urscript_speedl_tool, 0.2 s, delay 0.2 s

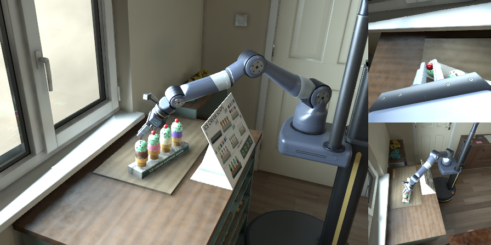R -167 695 1315, -64 77 3, 5 0 100, 18. Base. Camera 900, 1 44 90, 100 -2 0

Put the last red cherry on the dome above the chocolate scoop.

speedl(in_tool([-0.021, -0.001, 0.018, 0.00, 0.00, 0.00]), a=5)
rq_move(218)
set_base([0.000, 0.000, 0.00])
